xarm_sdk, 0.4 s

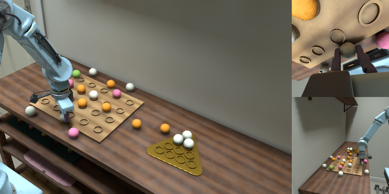R 430 43 38, 1 0 -100, -42 -91 -1, 35. Base. Camera -147 -617 758, 71 38 -59, 52 -85 8
arm.set_servo_cartesian([429.6, 42.9, 38.1, -179.7, -0.2, -25.1])
arm.set_gripper_position(416)
base.move(0.0, 0.0, 0.0)

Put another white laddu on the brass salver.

arm.set_servo_cartesian([430.5, 38.7, 63.4, -179.7, -0.2, -24.7])
arm.set_gripper_position(381)
base.move(0.0, -0.3, 0.0)
